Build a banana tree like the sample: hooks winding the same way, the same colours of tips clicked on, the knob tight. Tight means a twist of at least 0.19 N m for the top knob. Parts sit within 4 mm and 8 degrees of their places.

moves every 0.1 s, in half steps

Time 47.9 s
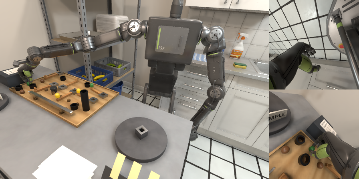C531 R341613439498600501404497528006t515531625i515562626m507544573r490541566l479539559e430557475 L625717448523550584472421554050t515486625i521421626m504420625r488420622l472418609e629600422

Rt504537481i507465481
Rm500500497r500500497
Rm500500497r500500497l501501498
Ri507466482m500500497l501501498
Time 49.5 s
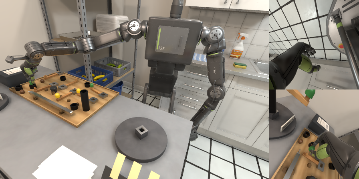C531 R359601423498600501414497551005t515533624i515561625m507545563r490542556l478542551e430558471 L625717448523549584472421554050t515486625i521421626m504420625r488420622l472418609e629600422

R516498491
hold
hold
hold
R504500499
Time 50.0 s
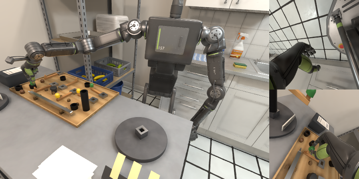C531 R361601422498600501414498552005t516533624i515561625m507545563r490543556l478542551e430558470 L625717448523550584472421554050t515486625i521421626m504420625r488420622l472418609e629600422

R509504496
R511508494
R511510494
R509506496
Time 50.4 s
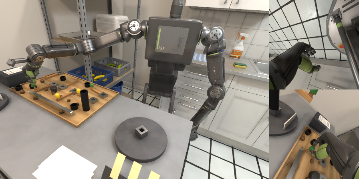C531 R362603421498600501414498552005t516533624i515561625m507545563r490543556l478542551e431560470 L625717448523550584472421554050t515486625i521421626m504420625r488420622l472418609e629600422

R507502497
hold
hold
R502496502498500502500
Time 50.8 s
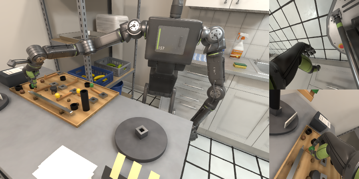C531 R363603420498600501414498552005t516533624i515561625m507545563r490543556l478542551e431560469 L625717448523549584472421554050t515486625i521421626m504420625r488420622l472418609e629600422

hold
R504496501500500500500
hold
hold
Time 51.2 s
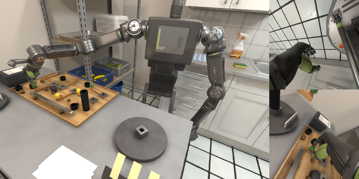C531 R363603420498600501414498552005t516533624i515561625m507545563r490543556l478542551e431560470 L625717448523550584472421554050t515486625i521421626m504420625r488420622l472418609e629600422

R502500502
R501504504
R501508504
R501510504500500502500
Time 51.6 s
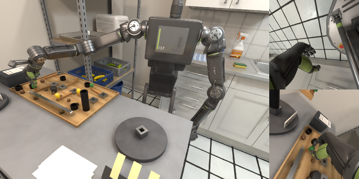C531 R363605421498600500414498552005t516533624i515561625m507545563r490543556l478542551e431561470 L625717448523550584472421554050t515486625i521421626m504420625r488420622l472418609e629600422

R504514503
R502520502
R502528500
R502534500
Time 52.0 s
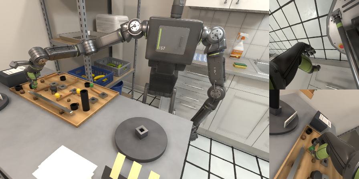C531 R363606421496600500414497552005t516533624i515562625m507545563r490543556l478542551e432561470 L626718448523550584472421555050t515486625i521421626m504420625r488420622l472418609e629600422

R502538500
R502542500
R502534500503500496500
hold
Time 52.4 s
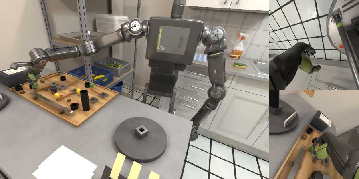C531 R363607421496600500415496552005t516533624i515562625m507545563r490543556l478542551e432562470 L626718448523550584472421555050t515486625i521421626m504420625r488420622l472418609e629600422

hold
R502524502t501519493i503481493
R502514502t500501500i500499500
R502506500t500498500i500502500
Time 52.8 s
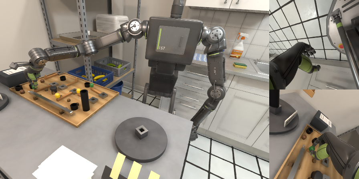C531 R363607421497600500414497552008t516531624i515563625m507545563r490543556l478542551e432562470 L625718448523550584472421554050t515486625i521421626m504420625r488420622l472418609e629600422

R502500500t500496500i500504500
R502496502t500489500i500510500m500500502r500499502l500499501
R504492503t500496500i500503500r500498503l501498502
R504484501t500495500i500504500m500498507r500498506l500498505
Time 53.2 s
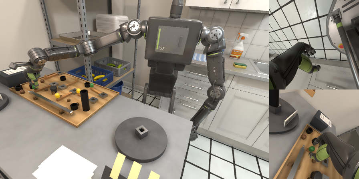C531 R363607421498600501414497552018t515524624i515569625m507545565r490541558l479540553e432562470 L625717448523549584472421554050t515486625i521421626m504420625r488420622l472418609e629600422

R504476501m499498508r500499504l500500504
R498468500500496500500m499499507l500500503
R493464496500490500500m500501504r500500502
R483468494500480500500m500500502r500500502l500500502
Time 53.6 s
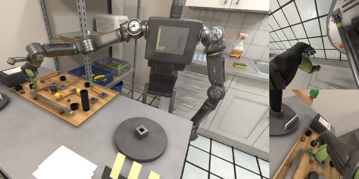C531 R361600420497600501412497547020t515522624i515571625m506543573r490540562l478540556e431559470 L625717448523550584472421554050t515486625i521421626m504420625r488420622l472418609e629600422

R473478490500470498500m500500502r500500502
R464490488502462498500m500500501r500500502l500500502
R460500488502458498500r500500502
R462504488502460500500r500500502l501500501
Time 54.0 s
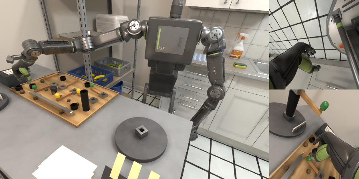C531 R353599418499600502402498520020t515522624i515571625m506543574r490540565l478540559e430556470 L625717448523550584472421554050t515486625i521421626m504420625r488420622l472418609e629600422

R468504489500464500500
R479502492500474500500l501499501
R489500496500484500500
R495498497500492500500
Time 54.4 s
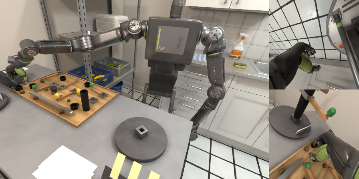C531 R348600416499600502400499504020t515522624i515571625m506543574r490540566l479539560e429555468 L625717448523549584472421554050t515486625i521421626m504420625r488420622l472418609e629600422

R500498500
hold
hold
R502504502
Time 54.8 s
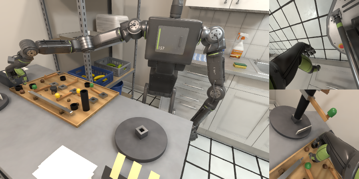C531 R348600416499600502400499503020t515522624i515571625m506543574r490540566l479539560e429555468 L625717448523550584472421554050t515486625i521421626m504420625r488420622l472418609e629600422

R500514502500500502500
R500528502498500502500
R498536502498500502500
R498538502498500502500
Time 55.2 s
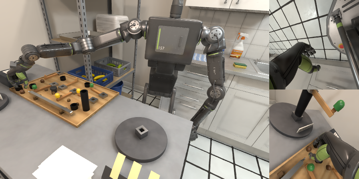C531 R347607416498600501400498503020t515522624i515571625m506543574r490540566l479539560e430557467 L625717448523550584472421554050t515486625i521421626m504420625r488420622l472418609e629600422

R498534502
R499524504
R502512502t500504500i500496500
R502504500
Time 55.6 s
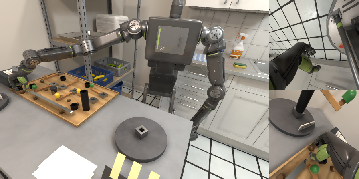C531 R347613416498600500400498503018t515524624i515570625m506543574r490540566l479539560e431559465 L625717448523550584472421554050t515486625i521421626m504420625r488420622l472418609e629600422

R502500500t500504500i500495500
Rt500504500i500495500
Ri500495500
Rt499503500i500495500
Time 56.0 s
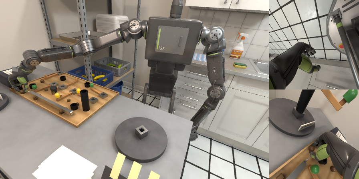C531 R346613416498600500400498503011t516528624i515565625m506543574r490540566l479539560e431559465 L625717448523550584472421554050t515486625i521421626m504420625r488420622l472418609e629600422

Rt499503500i500495500
Rt499504500i500495500
Rt501507499i501493498
Rt503521493i504480492m500500497r500500498l500500498
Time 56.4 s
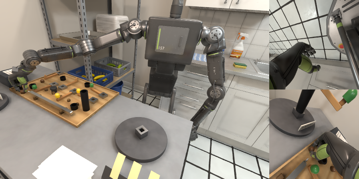C531 R347613416498600500400498503008t515529625i515561626m506543574r490540566l479539560e431559465 L625717448523550584472421554050t515486625i521421626m504420625r488420622l472418609e629600422

Rt504533485i506468483r500500497
Rt505535483i507467482m500500497l501500497
R504490501t505536483i506465481m500500497r500500497
R504480501m500500497r500500497l501501497
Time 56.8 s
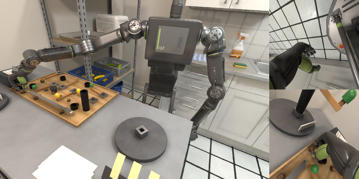C531 R347612416498600500400498503005t514531624i516559625m507543570r490540562l479539556e431559465 L625717448523549584472421554050t515486625i521421626m504420625r488420622l472418609e629600422

R505462497500498502500m500500497r500500497
R508446489i507466482m500500497r500500497l500500498
R514438482498498500500t506536483m500500497r500500497l500500498
R517440477e492480498
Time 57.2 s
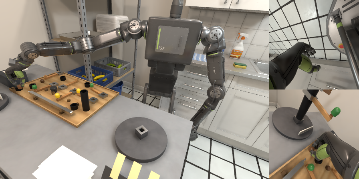C531 R348601413497600499400497501005t514531624i516559625m507544566r491540559l479539553e430557467 L625717448523550584472421554050t515486625i521421626m504420625r488420622l472418609e629600422

R519456475500498500500m500500497r499501498l500501498
R517474479
R511488488
Rm500501499r500501499l500501499
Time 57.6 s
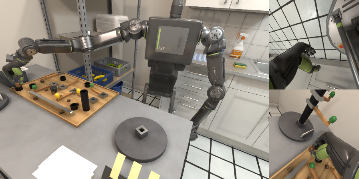C531 R351597409497600500400497500005t514531624i516559625m507544563r490541557l479541552e429555466 L625717448523549584472421554050t515486625i521421626m504420625r488420622l472418609e629600422

hold
hold
Rt507536483r500502499 B500502495
B501506482
B502511464
